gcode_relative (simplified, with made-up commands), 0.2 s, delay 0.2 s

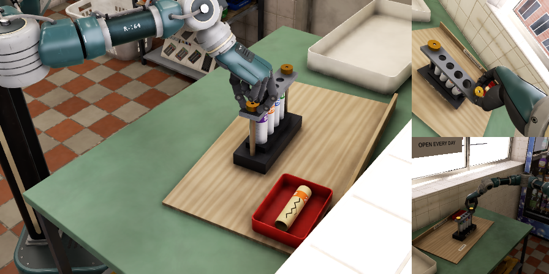R 602 -383 178, -1 -1 -100, 95 -30 -1, 20, tips 15 30 124, 24 65 125, 6 65 125, -9 41 58, -21 40 52. Base. Camera 530 -1220 748, -3 79 -61, 100 -1 -5

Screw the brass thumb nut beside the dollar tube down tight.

G91 G1 X0.0 Y0.0 Z0.0 A-0.2 B-0.3 C-24.0 S5.3
